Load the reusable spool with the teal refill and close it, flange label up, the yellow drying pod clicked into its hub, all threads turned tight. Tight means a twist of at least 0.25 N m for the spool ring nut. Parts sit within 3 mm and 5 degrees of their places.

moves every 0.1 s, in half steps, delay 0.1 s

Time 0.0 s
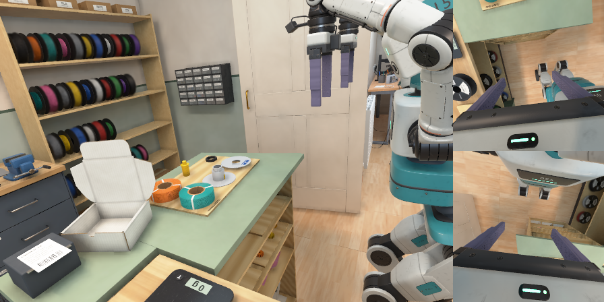C519 R614536502500600500449500414128e676495535 L565535433500600500551500586128e601503377

hold
R500496500 L500496500
R500484500e500484500 L500484500e500484500
R500470500e500466500 L500470500e500468498
R500458500e500458500 L500458500e500458500
R500448500e499458498 L500448500e501456504
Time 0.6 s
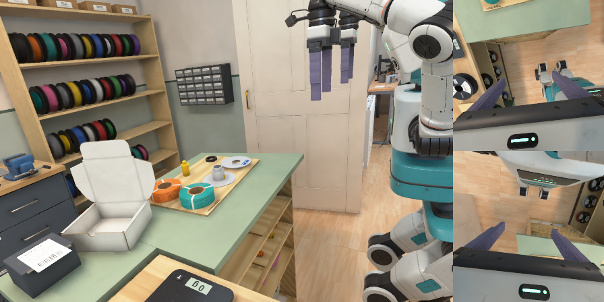C519 R614530502500600500449500414128e676491535 L565530433500600500551500586128e601499377

R500450500e499458498 L500450500e501456504
R500456500e498460500 L500456500e500458502
R500462500e500460500 L500462500e500460500
R500462500e500460500 L500462500e500460500
R500462500e500460500 L500462500e500460498
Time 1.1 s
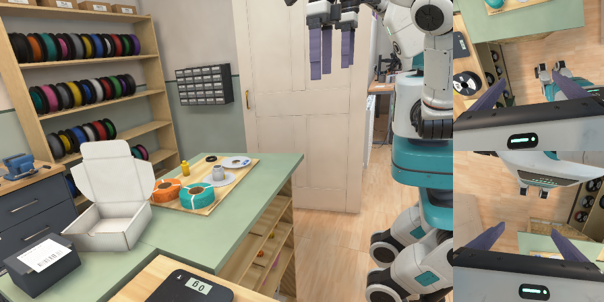C519 R614518502500600500449500414128e676480534 L565517433500600500551500586128e601487378

R500460500e500460500 L500460500e500460500
R500462500e500460500 L500462500e500462498
R500472500e503462505 L500472500e499464494
R500486500e503474505 L500486500e499478494
hold
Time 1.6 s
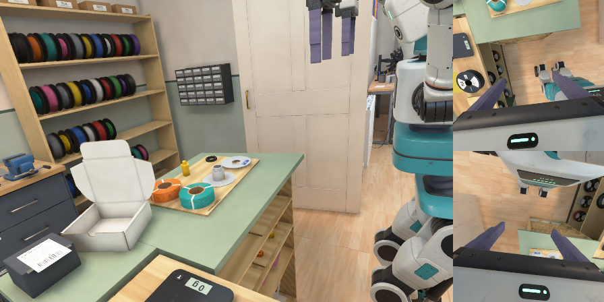C519 R614508502500600500449500414128e676468535 L565507433500600500551500586128e601476377

hold
hold
hold
hold
B500500503
B500500512
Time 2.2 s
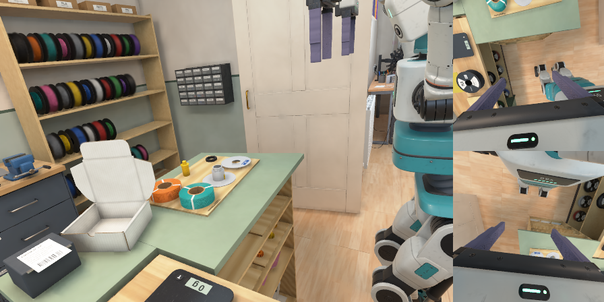C519 R614508502500600500449500414128e676467535 L565507433500600500551500586128e601475377

B500500522
R499500498 L500500498 B500500532
L500500498 B500500542
B500500551
L500500498 B500500558
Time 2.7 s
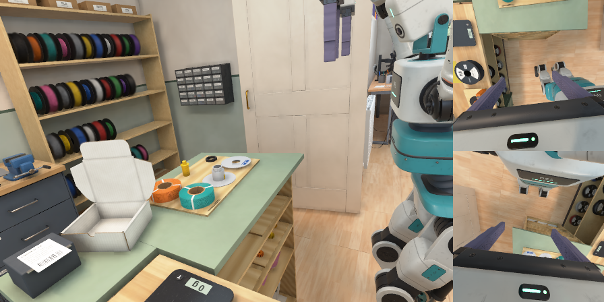C519 R609508494500600500459500409128e668467535 L569507420500600500541500591128e609475370

B500500564
B500500570
B500500574
R500500498 B500500576
B500500577
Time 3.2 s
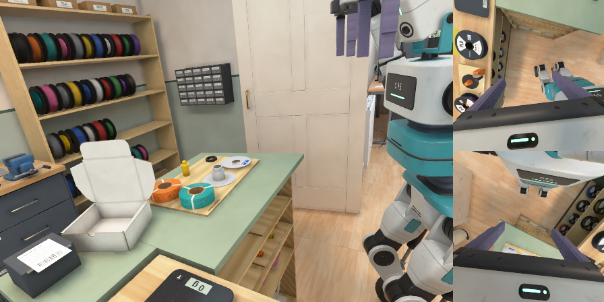C519 R600508476500600500485500401128e648467531 L581507393500600500515500599128e633476356

B500500577
B500500575
B500500571
B500500566
B500500560
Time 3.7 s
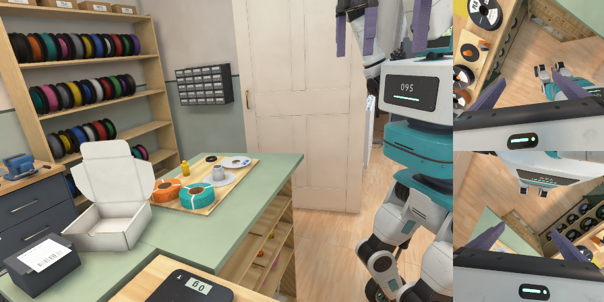C519 R597508454500600500514500401128e626467520 L603507369500600500486500599128e663476349

B500500554
R500500502 B500500546
B500500536
B500500526
B500500517
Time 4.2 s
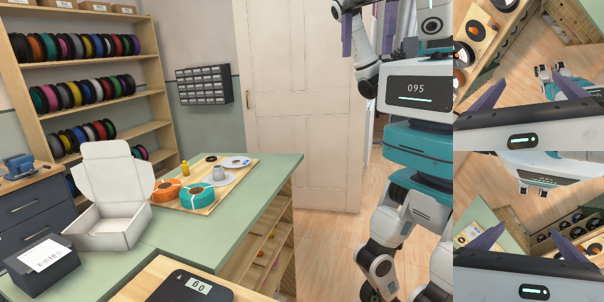C519 R598508440500600500531500405128e614467509 L619507358500600500469500595128e684476349

R500500502 L498500501
B506500500
B518500499
B530500500
B541500500
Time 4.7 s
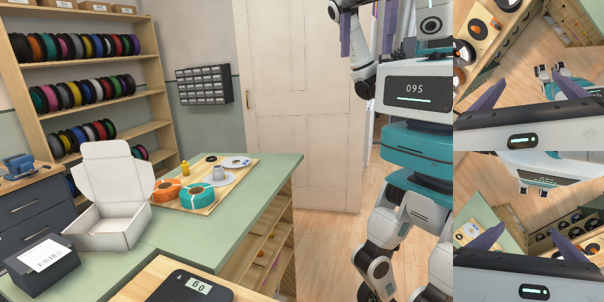C519 R596508438500600500533500406128e610467507 L618507357500600500467500594128e683475348

B550500500
B556500500
B560500500
B562500499
B562500499
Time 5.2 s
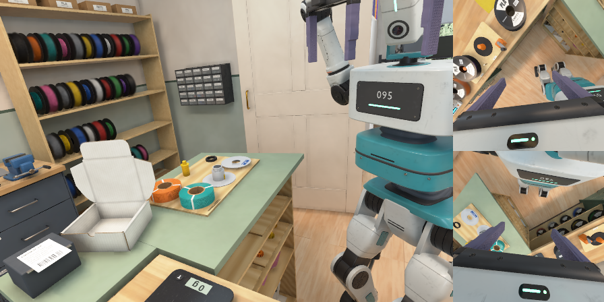C519 R566508427500600500533500406128e583467497 L587507346500600500467500594128e657475339

B558500500
B552500500
B544500500
B535500500
B524500500
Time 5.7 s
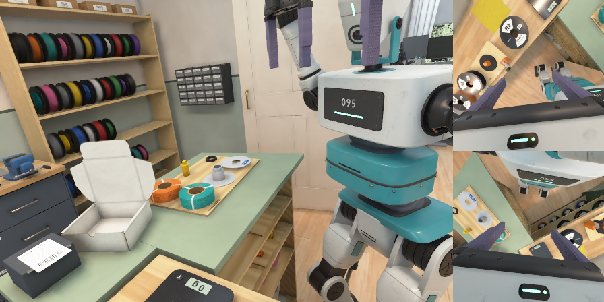C519 R537508418500600500533500406128e554467487 L559507336500600500467500594128e627475329

B512500500
hold
hold
hold
hold
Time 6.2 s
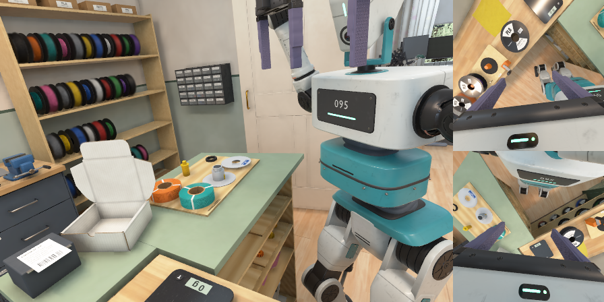C519 R534508416500600500533500406128e548467485 L556507335500600500467500594128e621475327

R498502500
R493508504500504500500
R484518508500508500500
R470536515500514500500
R456552522500520500500
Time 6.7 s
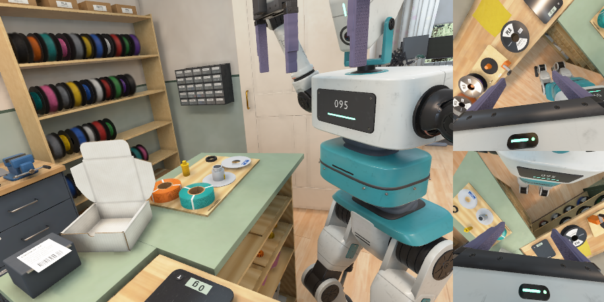C519 R531511417500600500529500404128e547468486 L555507334500600500467500594128e621475326

R444562528500526500500e458522537
R439570533500530500500e458526537
R434574534500530500500
R435574532500530500500e459532534
R437574532500530500500e458534531
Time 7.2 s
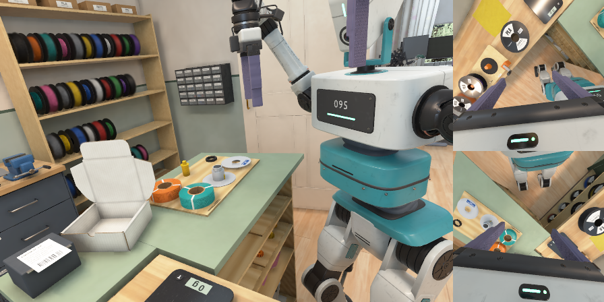C519 R515530426500600500503500400128e537474496 L555507334500600500467500594128e621476326

R434576534500530500500e458536531
R435574532500530502500e458540529
R437574532501532502500
R437574532502532500500
R434574534500530500500e469538519
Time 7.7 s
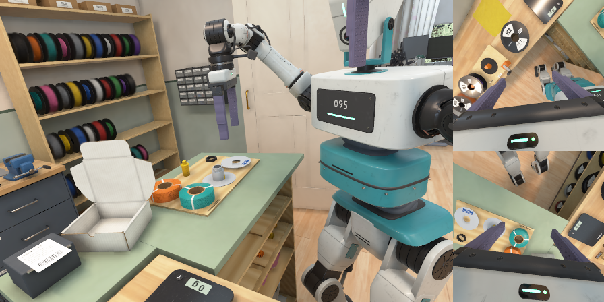C519 R497551435500600500472500404128e526484504 L555507334500600500467500594128e621475326

R434574534500530502500e466546521
R434574534500530502500e464552520
R437572532500530502500e465552516
R437572532500530500500e468554513
R435574532500530500500e471554510
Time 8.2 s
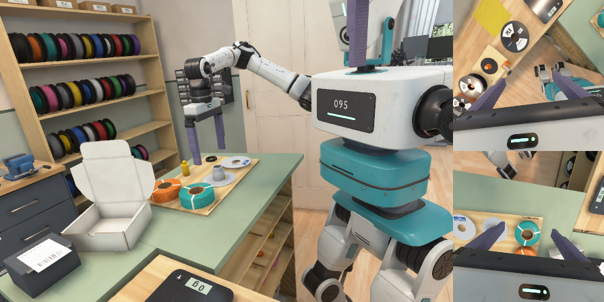C519 R479572445501600500445500416128e516497509 L555507334500600500467500594128e621475326

R437576530500530502500
R446576528501526502500e477546503
R456576522501520502500e477552503
R470568515500514502500
R481554510500508502500
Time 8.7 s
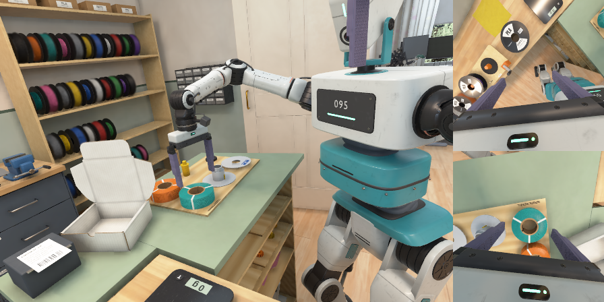C519 R464594452501600500427501432128e509511510 L555507334500600500467500594128e621475327

R491536504500504502500
R500522500
R500510498500500500500
R500504500
hold
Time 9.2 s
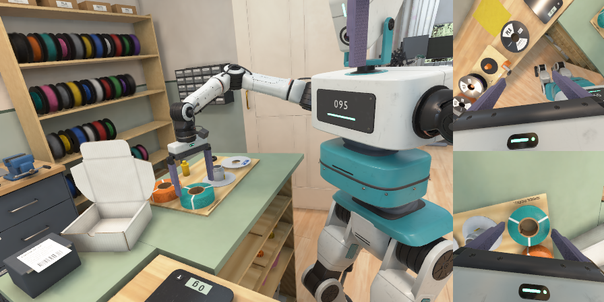C519 R462601453500600500425500434128e507516510 L555507334500600500467500594128e621476327

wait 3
R500504500
R500510500
R500522500
R498530500
R499536498
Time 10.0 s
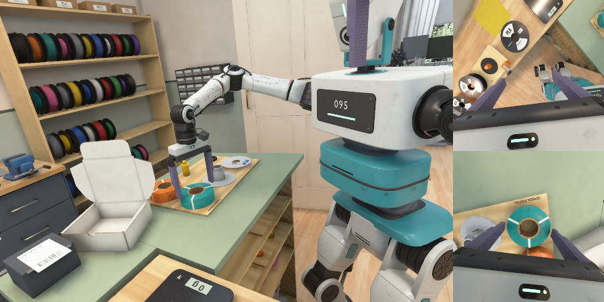C519 R462604453500600500425500434128e507517510 L555507334500600500467500594128e621476327

R500536498
R500526500
R500514502500500500492
R500504500
hold
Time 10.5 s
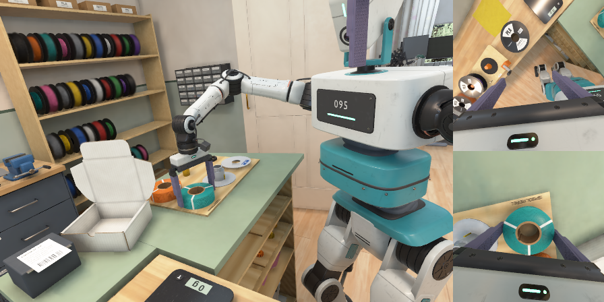C519 R462611453500600500425500434128e505521509 L555507334500600500467500594128e621476327

hold
hold
R500490500500500500495
R500478500
R500458500
R500440500
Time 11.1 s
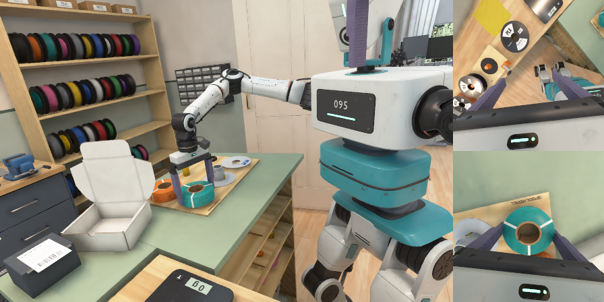C519 R462608453500600500425500434124e506520510 L555507334500600500467500594128e621476327

R501430502500502500500
R503428505500508500500
R509442514500524500500
R514458528500540500500
R519478541500558500500
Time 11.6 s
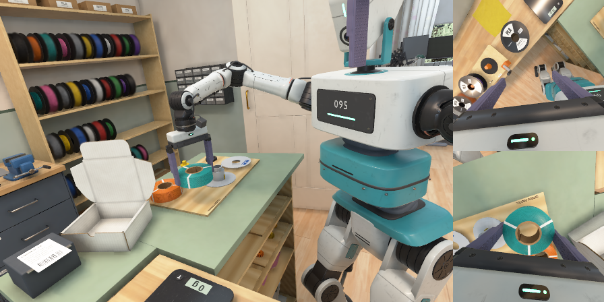C519 R463591455500600500417500445124e509514513 L555507334500600500467500594128e621475327

R523492551500572500500
R526500553500578500500e526512555
R528502556500580500500
R528502556500582498500e530526556
R528502556500584498500
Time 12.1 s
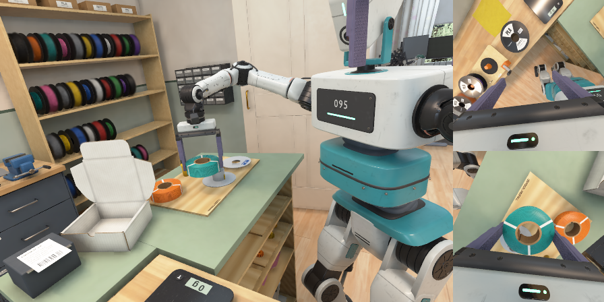C519 R470590470499600500401499513124e517514527 L555507334500600500467500594128e621475326

R528502556500582500500
R528502556500582500500
R526504553500580498500e535534545
R525504551500572498500e532534538
R519508541502558500500e528522529
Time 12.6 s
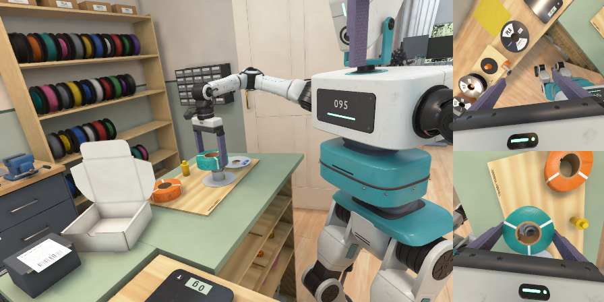C519 R478591485500600499439500579124e527523541 L555507335500600500467500594128e621475326

R514508528502542500500e520514519
R509510514500524498500
R503510507500510500500
R501510502
R502508500
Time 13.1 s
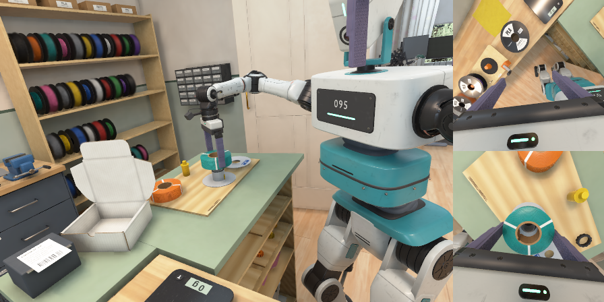C519 R480594491500600500464500593124e532527546 L555507334500600500467500594128e621475326

hold
R500500500
hold
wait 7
R500502498
R499508498
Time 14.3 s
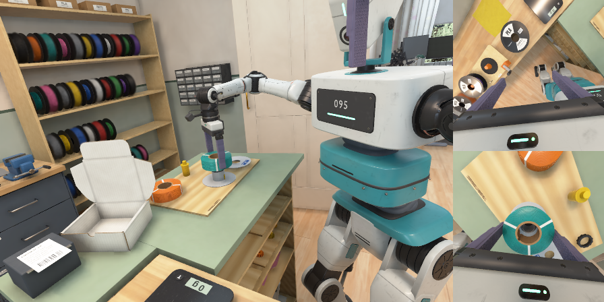C519 R481595491500600500464500593124e532527546 L555507334500600500467500594128e621475326

R498512500500502500500
R500516500
R500516500
R500516500
R500514500
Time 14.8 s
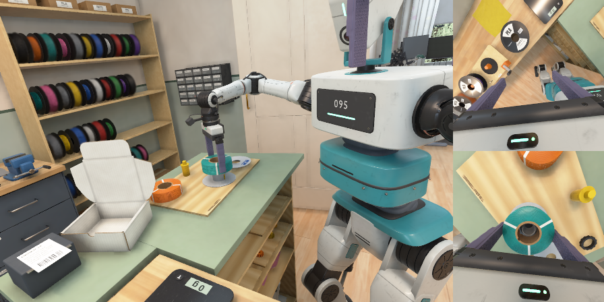C519 R480600491500600500465500593124e531528546 L555507335500600500467500594128e621475326

R500514500
R500518500
R500522500
R500524500
R500524500
